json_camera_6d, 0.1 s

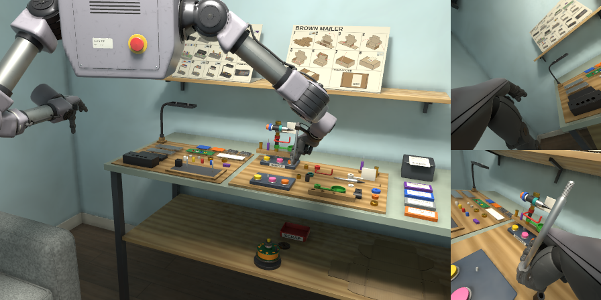R 274 38 1543, -35 89 30, 3 -31 95, 17, tips 15 31 124, 22 64 125, 5 64 125, -12 43 56, -28 40 51. L -559 -116 1471, 1 67 74, -6 74 -67, 96, tips 15 12 123, 26 -105 124, 5 -106 125, -16 -106 122, -40 -102 103. Base. Camera 1377, 2 -95 -30
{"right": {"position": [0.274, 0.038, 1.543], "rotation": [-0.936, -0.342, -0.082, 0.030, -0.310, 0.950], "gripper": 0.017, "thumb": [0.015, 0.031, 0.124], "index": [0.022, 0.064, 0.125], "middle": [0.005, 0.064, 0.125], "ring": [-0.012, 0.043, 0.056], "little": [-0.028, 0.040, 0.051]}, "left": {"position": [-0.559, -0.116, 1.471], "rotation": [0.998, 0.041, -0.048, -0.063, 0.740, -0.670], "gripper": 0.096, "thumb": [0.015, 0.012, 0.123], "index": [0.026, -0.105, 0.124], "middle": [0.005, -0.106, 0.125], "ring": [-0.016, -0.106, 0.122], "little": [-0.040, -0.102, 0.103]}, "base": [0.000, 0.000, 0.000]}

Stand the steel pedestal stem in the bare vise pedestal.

{"right": {"position": [0.274, 0.037, 1.543], "rotation": [-0.936, -0.342, -0.083, 0.030, -0.311, 0.950], "gripper": 0.003, "thumb": [0.017, 0.051, 0.117], "index": [0.021, 0.055, 0.122], "middle": [0.005, 0.055, 0.121], "ring": [-0.012, 0.042, 0.056], "little": [-0.027, 0.040, 0.051]}, "left": {"position": [-0.559, -0.116, 1.471], "rotation": [0.998, 0.041, -0.048, -0.063, 0.739, -0.670], "gripper": 0.096, "thumb": [0.015, 0.012, 0.123], "index": [0.026, -0.105, 0.124], "middle": [0.005, -0.106, 0.125], "ring": [-0.016, -0.106, 0.122], "little": [-0.040, -0.102, 0.103]}, "base": [0.000, 0.000, 0.000]}
